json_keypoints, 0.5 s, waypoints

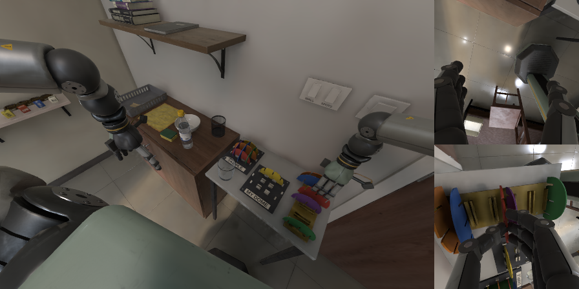R 531 -242 908, -27 9 -96, -91 29 29, 0, tips 0 -8 144, 23 7 147, 0 7 146, -23 7 146. L 297 405 1053, 0 0 -100, 0 -100 0, 126, tips 0 76 145, 23 -74 147, 0 -74 147, -23 -74 147. Base. Camera 127 33 1463, 62 28 -74, 41 -91 0
{"right": {"points": [563.6, -252.1, 1023.4, 540.1, -244.6, 905.6, 521.8, -238.8, 911.3], "thumb": [0.0, -7.7, 144.4], "index": [23.0, 7.0, 146.5], "middle": [0.0, 7.0, 146.0], "ring": [-23.0, 7.1, 146.3]}, "left": {"points": [297.7, 405.6, 1172.8, 297.5, 332.3, 1052.9, 297.4, 478.4, 1052.7], "thumb": [0.0, 75.7, 144.9], "index": [23.0, -74.1, 146.5], "middle": [0.0, -74.1, 146.5], "ring": [-23.0, -74.1, 146.5]}, "base": [0.0, 0.0, 0.000]}

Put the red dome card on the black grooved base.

{"right": {"points": [544.2, -172.2, 1085.4, 527.4, -166.7, 966.3, 508.8, -160.8, 970.9], "thumb": [0.0, 15.4, 130.7], "index": [23.0, -6.8, 140.5], "middle": [0.0, -4.2, 140.8], "ring": [-23.0, -5.1, 141.1]}, "left": {"points": [297.5, 405.9, 1172.8, 297.3, 332.5, 1053.0, 297.2, 478.6, 1052.6]}}
